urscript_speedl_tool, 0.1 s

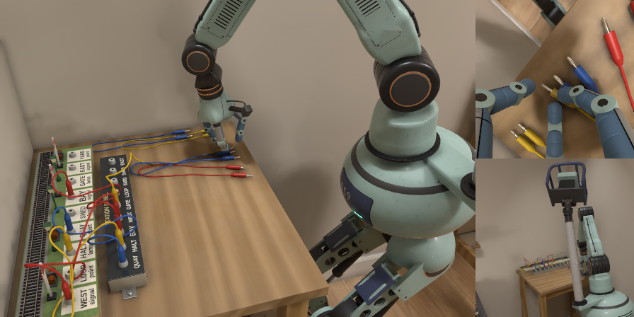R -28 587 958, 21 97 11, -86 24 -45, 24, tips 0 -34 147, 11 6 146, -12 7 147. Base. Camera 612, 0 55 83, 100 0 0

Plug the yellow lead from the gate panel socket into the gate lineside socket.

speedl(in_tool([0.001, 0.005, 0.029, 0.00, 0.00, 0.00]), a=5)
rq_move(211)
set_thumb([0.000, 0.000, 0.000])
set_index([0.000, 0.000, 0.000])
set_middle([0.000, 0.000, 0.000])
set_base([0.000, 0.000, 0.00])
